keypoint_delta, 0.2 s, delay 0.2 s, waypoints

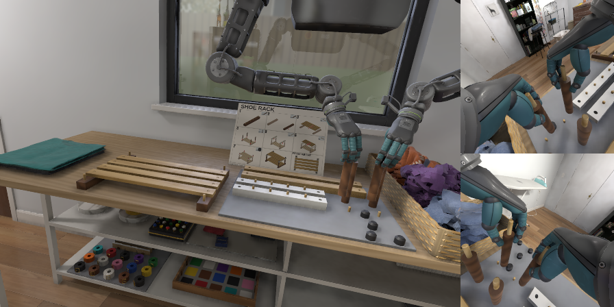R 385 232 777, 23 97 1, 8 -1 -100, 19, tips 16 29 124, 21 63 125, 4 63 126, -12 57 122. L 473 231 759, -20 98 10, 50 1 87, 19, tips 15 -29 124, 21 -63 126, 3 -63 125, -12 -57 122. Base. Camera 426, 2 31 95, 100 -8 0

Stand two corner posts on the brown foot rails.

R500500500500499487497500514t500512497i499492497m501494498r500501500 L498500500494499488509500513t502487497i499508497m500504498r500499500 B500462500
